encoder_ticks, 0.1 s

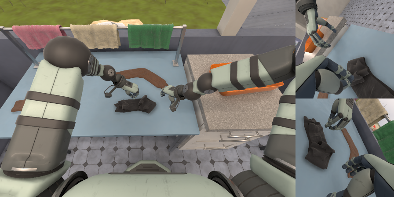R joints 127 25 30 122 13 18 -44, 469 -102 926, 0 0 -100, 82 57 0, 60, tips 13 3 105, 18 75 106, 3 75 106, -10 76 102. L joints 116 -9 -16 85 -60 -17 -62, 499 80 904, 0 0 -100, 0 100 0, 0, tips 11 -39 102, 20 -42 106, 2 -43 106, -11 -43 102. Torso joints 759. Base. Head 0 57. Camera 125 -1 1478, 54 0 -84, 0 -100 0
3490,2337,2384,3431,2201,2253,1543,60,13,3,105,18,75,106,3,75,106,-10,76,102,3367,1943,1862,3012,1371,1853,1345,0,11,-39,102,20,-42,106,2,-43,106,-11,-43,102,759,0,0,2048,2048,2700

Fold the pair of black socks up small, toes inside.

3490,2337,2384,3431,2202,2253,1543,60,12,3,105,17,75,105,3,75,106,-10,76,102,3371,1954,1850,3029,1369,1863,1330,36,11,-10,104,22,-67,108,1,-69,108,-11,-64,103,759,0,0,2048,2048,2700
